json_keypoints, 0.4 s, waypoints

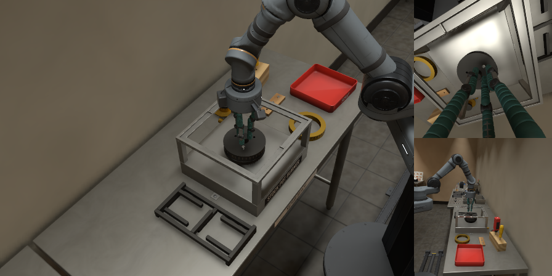R 538 -92 170, 0 -1 -100, 37 93 -1, 22. Base. Camera 609 791 1087, 3 -69 -72, -100 3 -7
{"arm": {"points": [538.0, -91.7, 289.9, 530.3, -111.8, 170.0, 545.9, -73.1, 169.7]}, "base": [0.0, 0.0, 0.000]}

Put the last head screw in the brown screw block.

{"arm": {"points": [538.4, -91.3, 272.1, 531.9, -110.9, 152.1, 547.5, -72.2, 152.2]}, "base": [-0.3, -0.1, 0.001]}
